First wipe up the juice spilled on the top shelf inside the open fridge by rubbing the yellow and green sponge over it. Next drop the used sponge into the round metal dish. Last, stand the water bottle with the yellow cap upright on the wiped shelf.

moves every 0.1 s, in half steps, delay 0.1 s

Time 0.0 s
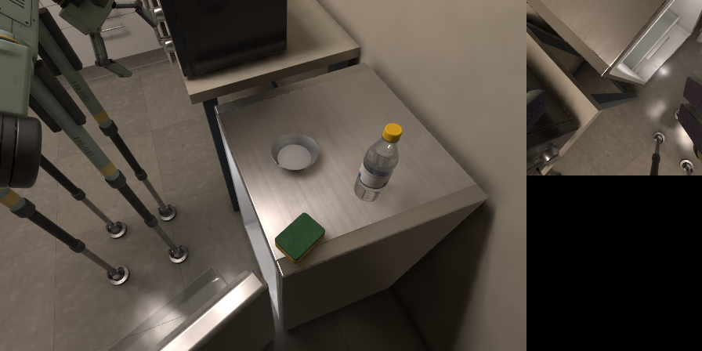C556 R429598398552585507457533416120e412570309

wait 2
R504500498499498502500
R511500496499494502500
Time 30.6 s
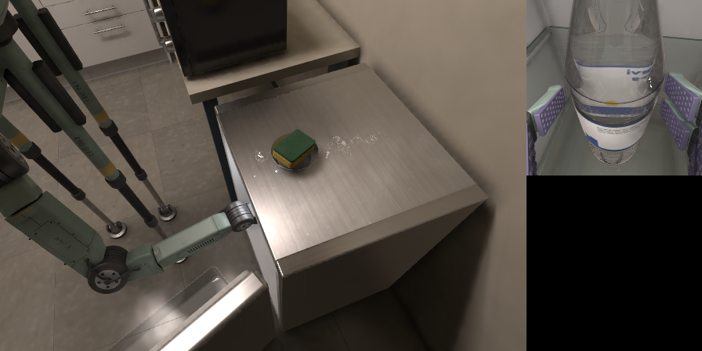C556 R520724373579543543548500412092e388697311

R458502475499500504500
R432500459499500504500
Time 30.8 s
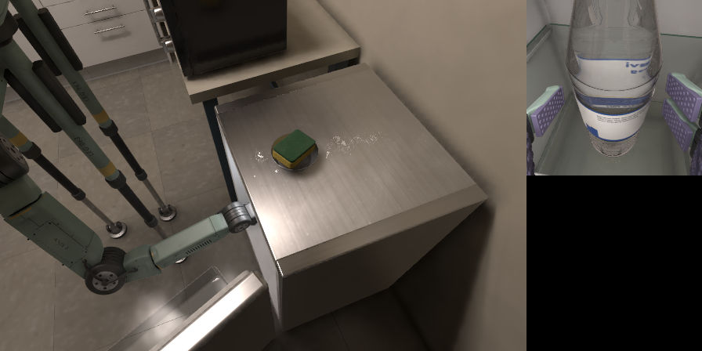C556 R517724371579544543548499412099e387697310

R413498451498498506500
R406496450498496506500e405522483
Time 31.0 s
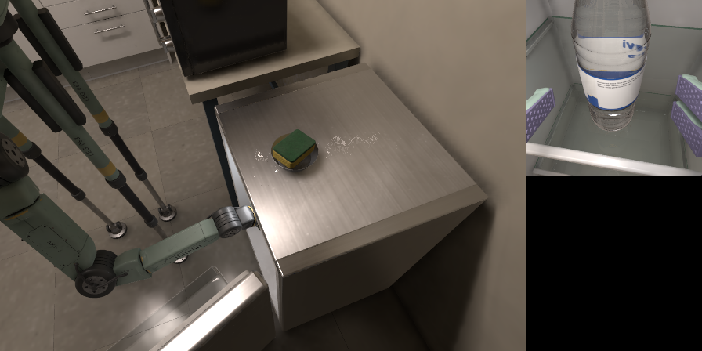C556 R509724366578546542548500412111e379700309

R411498454498496506500e413512479
R426500461498498506500
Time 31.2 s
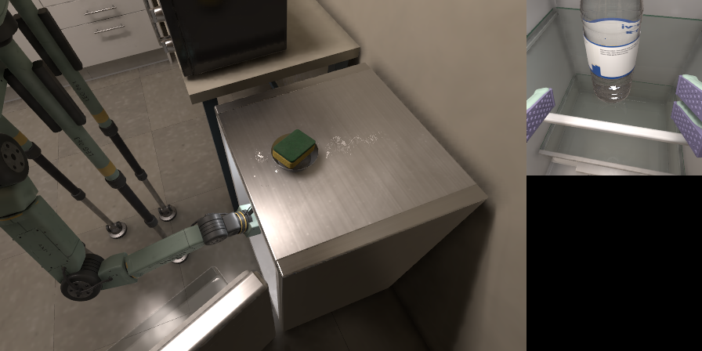C556 R499723361577547543549500413110e369703308

R448500472498498506500
R470500486
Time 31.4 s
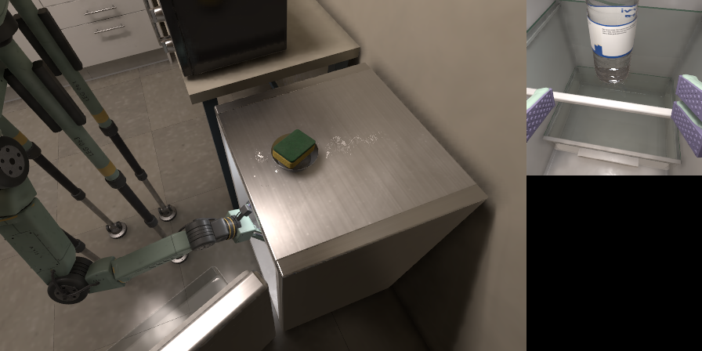C556 R492723357576549542549500413110e361704306

hold
hold
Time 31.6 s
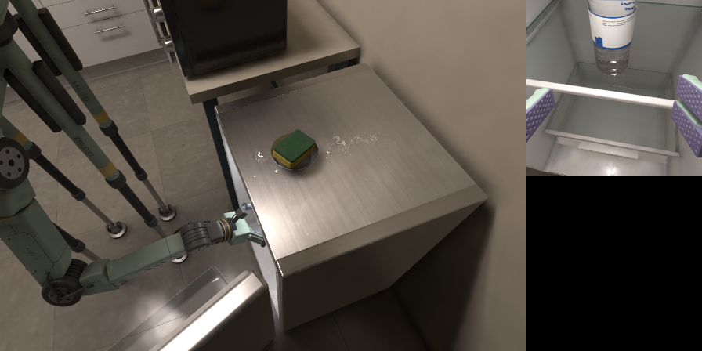C556 R490723356575550543549500413110e357704305

hold
hold
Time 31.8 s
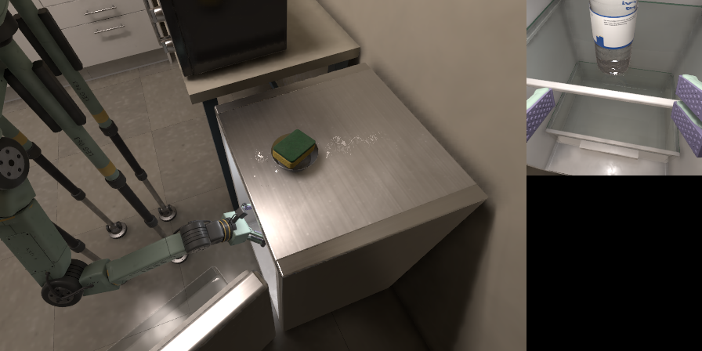C556 R490723356575550543549500413110e357704305

hold
hold
